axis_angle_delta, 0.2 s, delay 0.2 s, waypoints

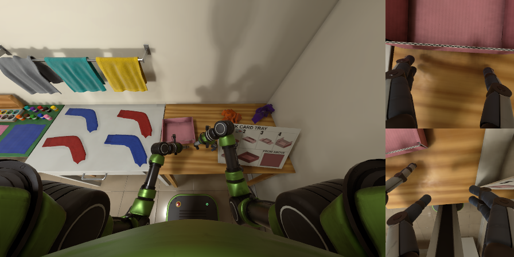R 424 -76 144, 0 0 -100, 0 -100 0, 73, tips 0 -45 145, 12 45 147, -12 45 147. L 474 108 36, 42 3 -91, 7 -100 0, 126, tips 0 76 145, 12 -74 147, -12 -73 147. Base. Head 0 57. Camera 102 0 869, 54 0 -84, 0 -100 0

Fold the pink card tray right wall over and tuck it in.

right position: 0.0 0.1 0.0; gripper: 7.3; thumb: 0.0 0.0 0.1; index: 0.0 0.0 0.0; middle: 0.0 0.0 0.0
left position: 3.0 0.0 0.0; thumb: 0.0 -0.1 0.1; index: 0.0 0.0 0.1; middle: 0.0 0.0 0.0
base: 0.0 0.0 0.0
head: 0.7 -0.1
